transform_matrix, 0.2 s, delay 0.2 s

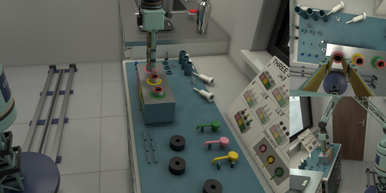R 771 -99 164, 0 0 -100, -20 -98 0, 37. Base. Camera 413 -1088 716, 26 77 -58, 95 -31 0
matrix: 0.980 -0.199 -0.001 0.771 -0.199 -0.980 -0.001 -0.099 -0.001 0.001 -1.000 0.164; gripper: 0.037
base: 0.000 0.000 0.000

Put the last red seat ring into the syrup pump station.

matrix: 0.980 -0.199 -0.001 0.770 -0.199 -0.980 -0.003 -0.099 0.000 0.003 -1.000 0.164; gripper: 0.052
